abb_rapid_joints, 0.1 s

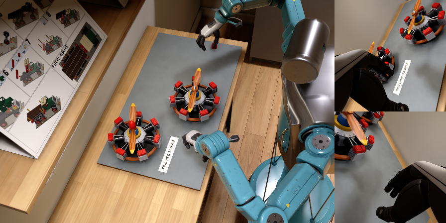R joints 125 98 -100 125 88 -65 11, 437 -393 143, 0 1 -100, 95 31 0, 32, tips 15 24 124, 21 71 126, 4 71 125. L joints 89 54 -48 112 92 -85 4, 496 201 215, 0 0 -100, -62 78 1, 63, tips 15 -8 124, 21 -86 125, 4 -86 126. Torso joints 211. Base. Camera 491 908 1427, 8 -59 -81, -100 -3 -7
T_ROB_R: MoveAbsJ [124.8,97.6,-100.2,124.5,88.5,-64.7,10.8], vmax, fine, tool0;
T_ROB_R: g_MoveTo 32.3;
T_ROB_R: Set_thumb [15.2,23.9,124.4];
T_ROB_R: Set_index [21.2,71.3,125.5];
T_ROB_R: Set_middle [3.8,71.1,125.5];
T_ROB_L: MoveAbsJ [88.9,54.2,-48.0,112.4,91.5,-85.1,4.4], vmax, fine, tool0;
T_ROB_L: g_MoveTo 62.9;
T_ROB_L: Set_thumb [15.1,-7.7,124.2];
T_ROB_L: Set_index [21.2,-85.6,125.3];
T_ROB_L: Set_middle [3.8,-85.5,125.5];
Set_torso [211.3];
Set_base [0.0,0.0,0.0];

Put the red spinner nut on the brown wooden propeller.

T_ROB_R: MoveAbsJ [126.4,103.2,-104.1,114.4,98.9,-65.0,-16.3], vmax, fine, tool0;
T_ROB_R: g_MoveTo 38.2;
T_ROB_R: Set_thumb [15.3,20.0,124.8];
T_ROB_R: Set_index [21.2,73.7,125.7];
T_ROB_R: Set_middle [3.8,72.9,125.6];
T_ROB_L: MoveAbsJ [89.1,54.1,-47.9,112.4,91.5,-85.2,4.4], vmax, fine, tool0;
T_ROB_L: g_MoveTo 63.0;
T_ROB_L: Set_thumb [15.1,-7.4,124.2];
T_ROB_L: Set_index [21.2,-85.2,125.2];
T_ROB_L: Set_middle [3.8,-85.7,125.6];
Set_base [0.1,-0.1,0.0];
